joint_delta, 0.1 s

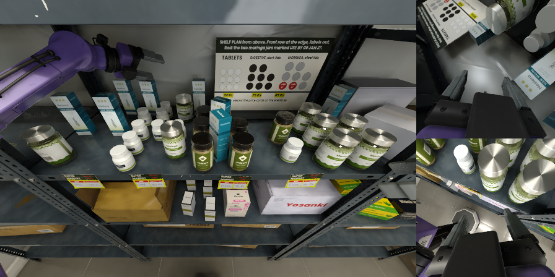R joints 145 106 93 124 -3 -145 56, 304 -393 1301, 43 31 -85, 58 -82 0, 82. L joints 129 47 73 74 -32 -48 -144, 681 194 1425, 70 -64 -32, 28 66 -70, 80. Torso joints 825. Base. Head 0 40. Camera 135 0 1551, 77 0 -64, 0 -100 0

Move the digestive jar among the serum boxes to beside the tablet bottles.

L527513450498411580524500 B500500500
